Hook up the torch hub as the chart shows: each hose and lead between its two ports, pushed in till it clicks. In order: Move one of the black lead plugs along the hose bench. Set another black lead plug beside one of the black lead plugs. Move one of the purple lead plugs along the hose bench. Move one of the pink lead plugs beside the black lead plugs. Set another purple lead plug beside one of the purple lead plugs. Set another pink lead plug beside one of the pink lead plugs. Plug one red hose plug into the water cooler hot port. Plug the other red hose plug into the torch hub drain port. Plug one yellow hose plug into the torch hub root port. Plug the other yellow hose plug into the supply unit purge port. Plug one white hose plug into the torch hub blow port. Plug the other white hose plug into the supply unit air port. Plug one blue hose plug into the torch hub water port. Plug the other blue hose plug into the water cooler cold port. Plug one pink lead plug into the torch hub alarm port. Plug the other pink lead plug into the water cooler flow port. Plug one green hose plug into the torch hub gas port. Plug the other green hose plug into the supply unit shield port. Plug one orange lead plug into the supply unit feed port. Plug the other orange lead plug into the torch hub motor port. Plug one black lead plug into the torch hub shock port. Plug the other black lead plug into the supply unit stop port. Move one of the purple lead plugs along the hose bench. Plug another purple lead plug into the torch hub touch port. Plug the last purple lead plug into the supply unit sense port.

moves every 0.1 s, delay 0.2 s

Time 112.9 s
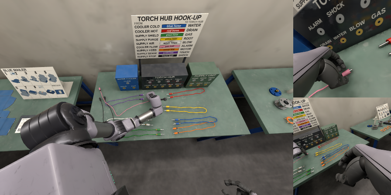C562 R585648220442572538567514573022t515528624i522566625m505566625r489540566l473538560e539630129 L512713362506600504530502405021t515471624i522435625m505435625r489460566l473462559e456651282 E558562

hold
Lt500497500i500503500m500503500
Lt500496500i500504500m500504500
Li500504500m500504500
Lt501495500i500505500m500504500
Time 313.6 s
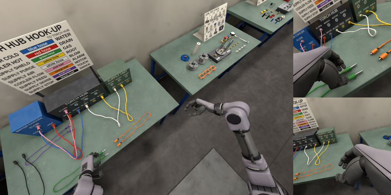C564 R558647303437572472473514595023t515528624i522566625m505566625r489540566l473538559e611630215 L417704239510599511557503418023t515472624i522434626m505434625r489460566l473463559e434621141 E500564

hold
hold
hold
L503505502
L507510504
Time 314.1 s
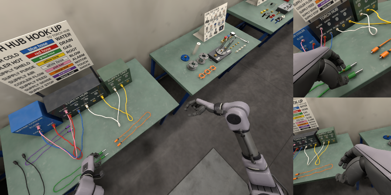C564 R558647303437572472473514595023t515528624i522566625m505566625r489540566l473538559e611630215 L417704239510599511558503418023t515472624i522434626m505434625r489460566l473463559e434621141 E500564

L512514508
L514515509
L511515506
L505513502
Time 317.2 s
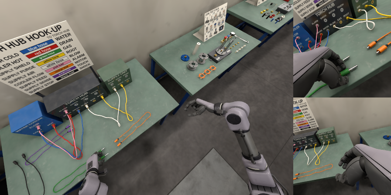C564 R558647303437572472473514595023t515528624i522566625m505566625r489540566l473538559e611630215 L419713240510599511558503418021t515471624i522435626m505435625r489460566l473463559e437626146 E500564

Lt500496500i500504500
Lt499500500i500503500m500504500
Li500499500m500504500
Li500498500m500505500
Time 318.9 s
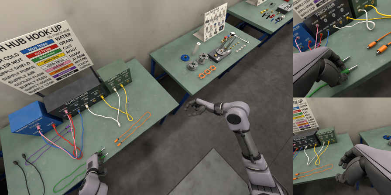C564 R558647303437572472473514595023t515528624i522566625m505566625r489540566l473538559e611630215 L419711241510599511558503418009t515465624i522440625m505441625r488459557l473462552e437625145 E500564

L494468518494484495500t502484494i499510496r500499499
L494469521492482494500t502484495i499509497m500508497l500499499
L493470523492481493500t502485495i499508497m500507496r500499500l500499499
L493472524492481492500
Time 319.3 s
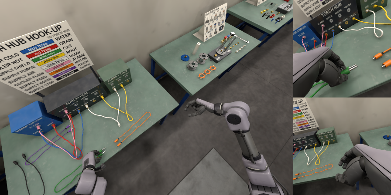C564 R558647303437572472473514595023t515528624i522566625m505566625r489540566l473538559e611630215 L417698247515599505573493432010t515466624i522441625m505441625r488458556l472461551e439629149 E500564

L492473527492482491500t503486495
L491473530493482490500m500506497
L491476532494482490500i499507498
L493479535495482491500
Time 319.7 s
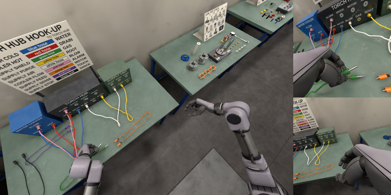C564 R558647303437572472473514595023t515528624i522566625m505566625r489540566l473538559e611630215 L414687258527596501586476454010t515466624i521441625m505441624r488457556l472460551e430640164 E500564

L495487538495483491500t502487496m500506498
L496498540496482492500
L495506541498481493500
L496510540499481494500
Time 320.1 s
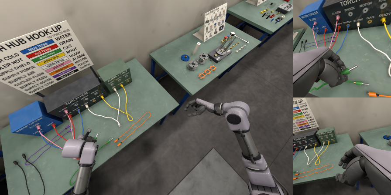C564 R558647303437572472473514595023t515528624i522566625m505566625r489540566l473538559e611630215 L412681273539592504590462480010t515466624i522441625m505441625r488457556l472460551e421647186 E500564

L495512538499481494500
L494511536500480496500
L493511536501479497500
L494511534501479498500
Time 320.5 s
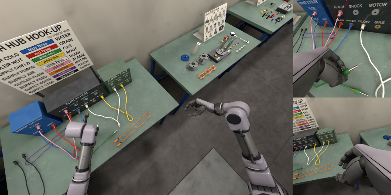C564 R558647303437572472473514595023t515528624i522566625m505566625r489540566l473538559e611630215 L410686290544588515589455506010t515466624i522441625m505441625r488457556l472460551e422650204 E500564

L493511535501479498500
L492511535502480499500
L491513537502480499500
L490515538501481499500
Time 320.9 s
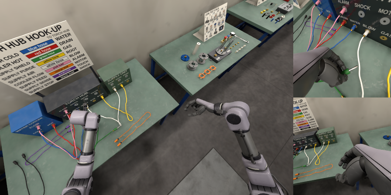C564 R558647303437572472473514595023t515528624i522566625m505566625r489540566l473538559e611630215 L407691306541587529582451531010t515466624i522441625m505441625r488457556l472460551e424650219 E500564

L490517537501484500500
L489519536501487501500
L490519529501491501500
L491516520
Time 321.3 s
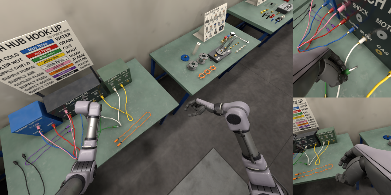C564 R558647303437572472473514595023t515528624i522566625m505566625r489540566l473538559e611630215 L403697320534586538572450548010t515466624i522441625m505441625r488457556l472460551e426646236 E500564

L494511511500499500500
L497505504
Lt502490497m500505498
Lt501492498i500506498m500504498
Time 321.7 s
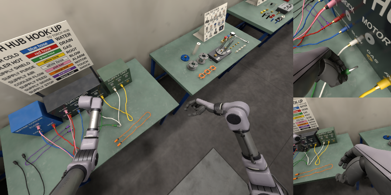C564 R558647303437572472473514595023t515528624i522566625m505566625r489540566l473538559e611630215 L400703328532586540569450552010t515466624i522441625m505441625r488457556l472460551e426643243 E500564

hold
hold
L500500500i500505498
hold
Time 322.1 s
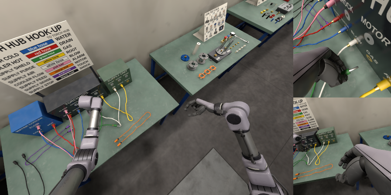C564 R558647303437572472473514595023t515528624i522566625m505566625r489540566l473538559e611630215 L400703328531586541569450552011t515467624i521441625m505441625r488457556l472460551e426643243 E500564

hold
L496500504500498500500
L492500508501496501500
L488499513501495501500
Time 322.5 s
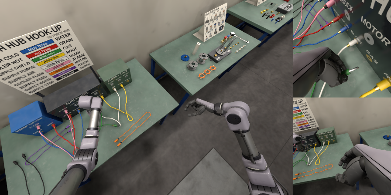C564 R558647303437572472473514595023t515528624i522566625m505566625r489540566l473538559e611630215 L399703328531586541569450552011t514467624i521442625m505441625r488457556l472460551e426643243 E500564

L488499514500496500500t503491498
L489499514t503490497
L492500510
L495500507
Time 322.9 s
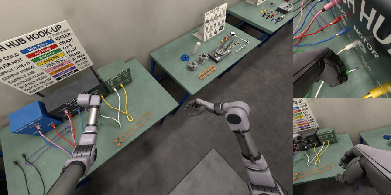C564 R558647303437572472473514595023t515528624i522566625m505566625r489540566l473538559e611630215 L395703333529586543566450556011t515467624i521442625m505441625r488457556l472460551e424639250 E500564

L496500506
L496499505
L496500504
L498500502t501492498m500503499
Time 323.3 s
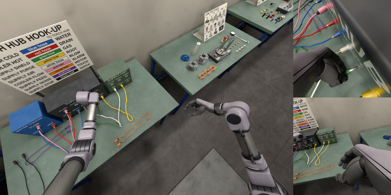C564 R558647303437572472473514595023t515528624i522566625m505566625r489540566l473538559e611630215 L392703336529586543566450556010t516467624i522441625m505441625r488457556l472460551e424637254 E500564

hold
hold
hold
L498498504501499501500t502489497i499507498m500505498
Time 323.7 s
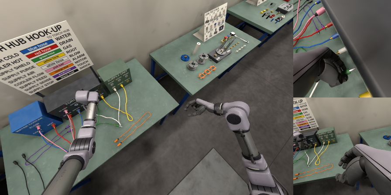C564 R558647303437572472473514595023t515528624i522566625m505566625r489540566l473538559e611630215 L392703337528586543566450556011t515467624i522441625m505441625r488457556l472460551e424636254 E500564

L495496507502499502500t502480493i499511496m500509496r500500501l500500501
L493495510t503475490i499513495m500511495
L492496511t504472488i499515494m500513494
L492496511t505470486i499517493m500515493r500500499
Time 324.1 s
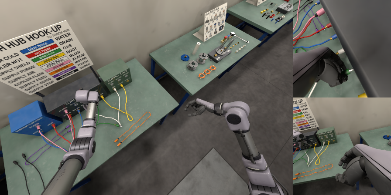C564 R558647303437572472473514595023t515528624i522566625m505566625r489540566l473538559e611630215 L390702339527586544567450556009t515466624i521441625m505441625r488457556l472460551e423635256 E500564

L491495512502500501500t506467483i498519491m500517491l500500499
L490495514i499518492
L490495513t507467484
L492495510
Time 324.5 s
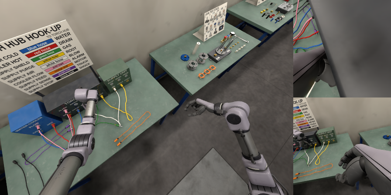C564 R558647303437572471473514595023t515528624i522566625m505566625r489540566l473538559e611630215 L388702341527586544566450556008t514465624i521442625m505441625r488457556l472460551e423632260 E500564

Lt506466483i499517493m500516492
hold
hold
L497498504501500500500t503482493i499509497m500509496
L500501501500501499500t501500500i500500499m500501500
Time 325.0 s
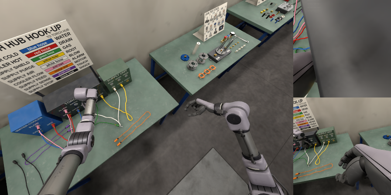C564 R558647303437572471473514595023t515528624i522566625m505566625r489540566l473538559e611630215 L388702342527586544566450556008t513465624i521442625m505441625r488457556l472460551e423631261 E500564

L500501500499501499500t500501500i500499500m500499500
hold
L500500500t500499499i500499500
L501497497t501500500i500499500m500499500
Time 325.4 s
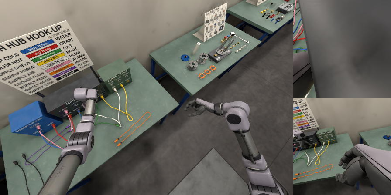C564 R558647303437572472473514595023t515528624i522566625m505566625r489540566l473538559e611630215 L388702342528586543566450556013t513468624i522441625m505439625r488457556l472460551e423632261 E500564

L504488487500502501500t501504500i500495500m500495500
L507478477499505501500t501505500i501494500m500494499r500502505l500501504
L513474470498511502500t501504500i500496500m500496500r500503506l501503505
L517474471498517502500m500499500r500503507l501502506
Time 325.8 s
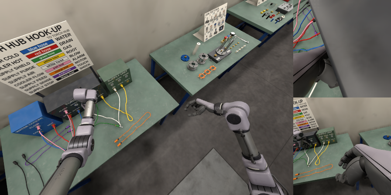C564 R558647303437572472473514595023t515528624i522566625m505566625r489540566l473538559e611630215 L390697337529586542569451554019t514470624i522437625m505435625r488458557l472460551e422637253 E500564

L518475474498521503500i500499501r500501506l500501505
L516477479497522504500
L515477484497523504500l500500502
L514479488498524505500l500500501
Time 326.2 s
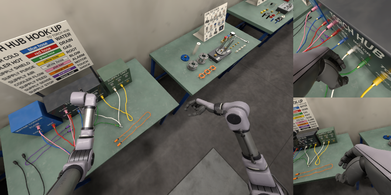C564 R558647303437572472473514595023t515528624i522566625m505566625r489540566l473538559e611630215 L398686324534589529585457531023t515472624i522434626m505434625r489460565l473462558e423644240 E500564

L512482491499525505500
L512483493499526505500
L511486494499526505500
L512488494500526505500
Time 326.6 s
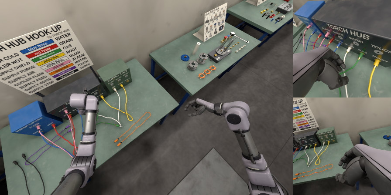C564 R558647303437572472473514595023t515528624i522566625m505566625r489540566l473538559e611630215 L402679320535592516593464503023t515472624i522434626m505434625r489460566l473462559e425646235 E500564

L514491491501525505500
L515493490502525505500
L516496488502526505500
L517498487502525505500
